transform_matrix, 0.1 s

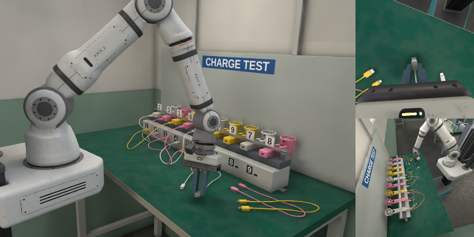R 382 -292 31, -16 -5 -99, -26 97 -1, 15. Base. Camera -308 -822 472, 72 66 -23, 68 -73 2
matrix: -0.953 -0.259 -0.160 0.382 -0.254 0.966 -0.048 -0.292 0.167 -0.005 -0.986 0.031; gripper: 0.015
base: 0.000 0.000 0.000

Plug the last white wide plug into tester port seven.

matrix: -0.875 -0.461 -0.146 0.394 -0.454 0.887 -0.082 -0.285 0.167 -0.005 -0.986 0.047; gripper: 0.000
